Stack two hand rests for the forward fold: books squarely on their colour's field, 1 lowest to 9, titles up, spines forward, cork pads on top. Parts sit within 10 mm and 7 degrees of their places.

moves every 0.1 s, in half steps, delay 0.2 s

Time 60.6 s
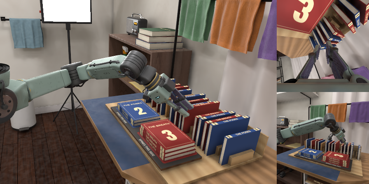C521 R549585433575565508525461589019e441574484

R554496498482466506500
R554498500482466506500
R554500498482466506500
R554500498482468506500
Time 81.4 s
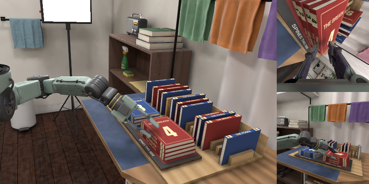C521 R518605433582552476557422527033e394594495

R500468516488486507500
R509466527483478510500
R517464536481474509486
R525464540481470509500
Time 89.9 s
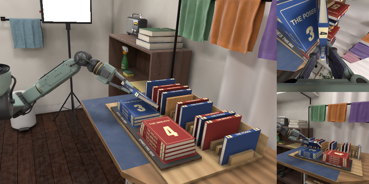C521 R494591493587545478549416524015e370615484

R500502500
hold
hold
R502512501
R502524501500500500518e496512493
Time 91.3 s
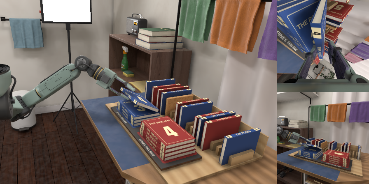C521 R495597493587545478550416524033e369619483

R480538491495500511500
R476532489496500507500
R474522487e475512483
R479512484
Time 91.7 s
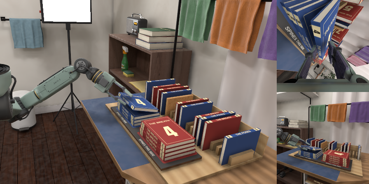C521 R491604491583551476556422527033e367621480

R490506483
R512500493
R529492508
R519488507
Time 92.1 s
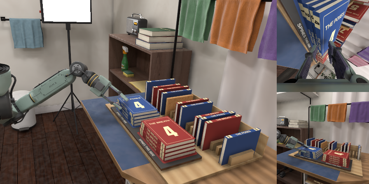C521 R488607488582551476557422527033e365622479

R498484499498498499500
R498474501493490502500
R511464507488480505500
R526464513484474506500e510460525
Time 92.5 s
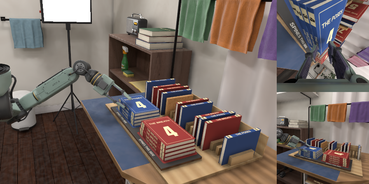C521 R490604489582551476556423529033e367619481

R534466519480470505486
R541468523480468507500
R547470525480466507500
R547474525481466508500
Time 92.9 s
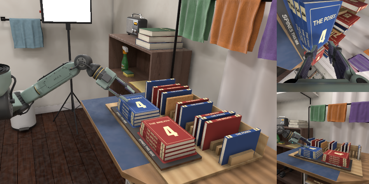C521 R496596492584553486552431549031e371611487

R543476524482468506500
R540476521482470506500e532456521
R540478521482470506500
R538480520482470506500
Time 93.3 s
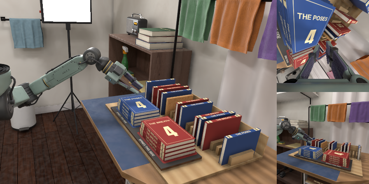C521 R506590497583556498541442570019e379601492

R536482520482470506500
R534484519482468506500
R534488519482470506500
R534492519482470506500
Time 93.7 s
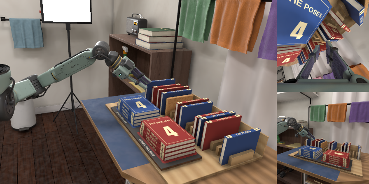C521 R514586502579561508526455585019e389593495

R534494519481470508500e544460505
R535496517481470508500
R536496520482470506500
R538502520482468506500
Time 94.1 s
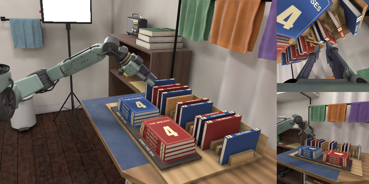C521 R522584506573567516508469595019e399585496

R542504521481468508500
R542506521480468507500
R542506521480468507500
R539508523481468508500
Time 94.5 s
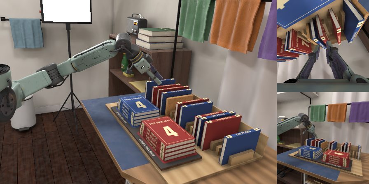C521 R531585511565573522486483598019e412580495

R538508520481468508500
R529508516484472506500e548476484
R520506509489478503500e532482488
R513508507493486502500e517490492
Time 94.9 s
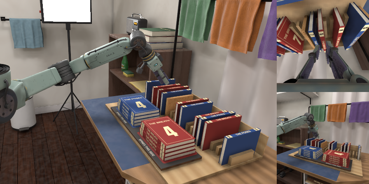C521 R539587515555580524464497593019e425574492

R509510504e507498496
Re502504499
hold
hold
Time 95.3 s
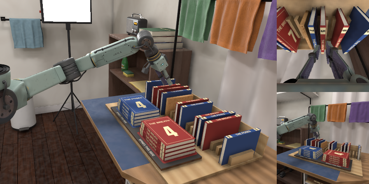C521 R542588517551582525456500590019e428573491

hold
R505508503
R513520506
R524538511
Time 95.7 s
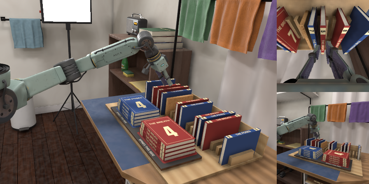C521 R542589517551582525456500590019e428574490

R529546514
R524538512
R515522506
R505510503
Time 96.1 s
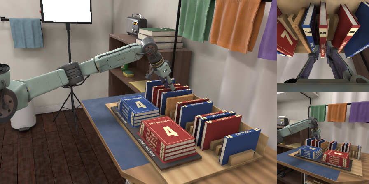C521 R547597519551582525456500590019e432577489

hold
hold
R500500500501500498488
hold
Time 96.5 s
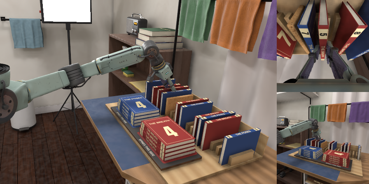C521 R548599520551582525456500590019e433578488

R500500500500500500500
hold
hold
hold
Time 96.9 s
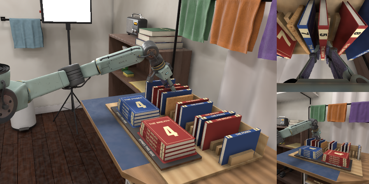C521 R548599520552582525456500590015e432578488

R500496500
R500486500
R498472499
R495452497
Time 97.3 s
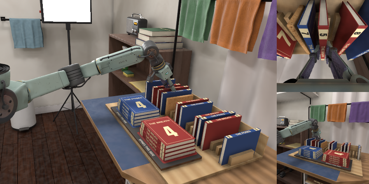C521 R548598520552582525456500590015e433578488

R489434495e500460500
R482418491e496450501
R471406486e487448503
R462406480e478454505
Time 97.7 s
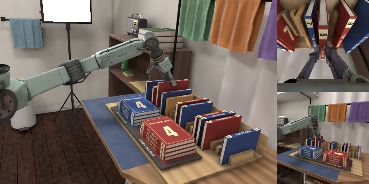C521 R546585519551582525456500590015e432570488

R454410478e476456506
R458424472504506499500e471470507
R466444466509514496500e464484511
R473464462514520495500
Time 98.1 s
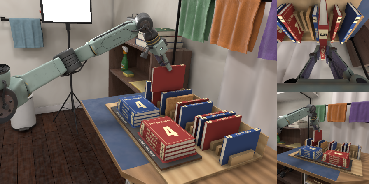C521 R537566513552581525458499591015e427561489

R480478459516522494500
R488490453519526492500
R490498452520530493500
R492506450520530493500
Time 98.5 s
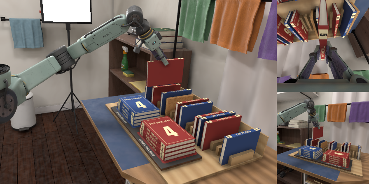C521 R533560504560576526473489596015e419563492

R495510447520530493500
R498512446520532493500
R496514445520532493500e475526508
R496516443521530491500e473526507
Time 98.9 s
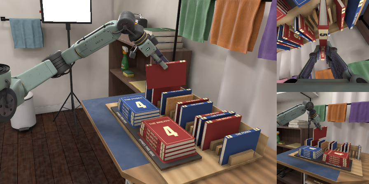C521 R532562493570568522495474596015e414569495

R495518441523530492500
R494518438523530492500
R494518438521530491500
R492518438521530491500
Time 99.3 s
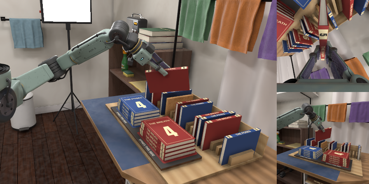C521 R530566480578560517513458590015e409575496

R490520435523532492500
R488520437523530492500e481524501
R486522436521530491500e479522501
R486524434521532491500
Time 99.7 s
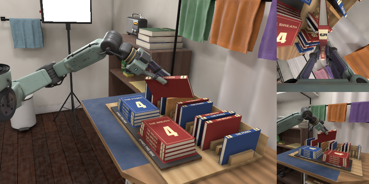C521 R529571466585553508529442576015e405582496

R486528436523532492500
R485530438523530492500
R485532438523530492500
R486532445522530494500
